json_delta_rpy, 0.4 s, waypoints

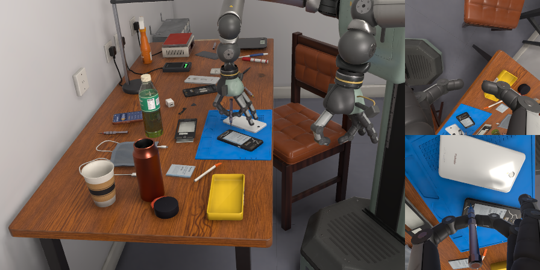R 494 -229 67, 2 3 -100, -68 73 0, 5, tips 0 -13 129, 23 81 144, 0 10 131, -23 81 144. L 473 287 217, 18 1 -98, 98 -2 18, 26, tips 0 23 129, 23 -102 129, 0 -21 131, -23 -102 129. Base. Camera 1066 995 770, -30 -81 -49, -92 39 -8

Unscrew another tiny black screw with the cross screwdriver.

{"right": {"position": {"x": 3.7, "y": -0.8, "z": 0.4}, "rotation": {"roll": -0.3, "pitch": -0.1, "yaw": -55.2}, "grip": 0.00, "thumb": {"thumb_x": 0.0, "thumb_y": 20.8, "thumb_z": -16.0}, "index": {"index_x": 0.0, "index_y": 0.5, "index_z": -0.4}, "middle": {"middle_x": 0.0, "middle_y": -33.0, "middle_z": -33.9}, "ring": {"ring_x": 0.0, "ring_y": 0.5, "ring_z": -0.4}}, "left": {"position": {"x": 0.2, "y": -0.2, "z": -0.2}, "thumb": {"thumb_x": 0.0, "thumb_y": 0.5, "thumb_z": 0.1}, "index": {"index_x": 0.0, "index_y": 0.3, "index_z": 0.0}, "middle": {"middle_x": 0.0, "middle_y": -0.1, "middle_z": -0.1}}, "base": {"forward": 0.1, "left": 0.0, "turn_left": 0.0}}
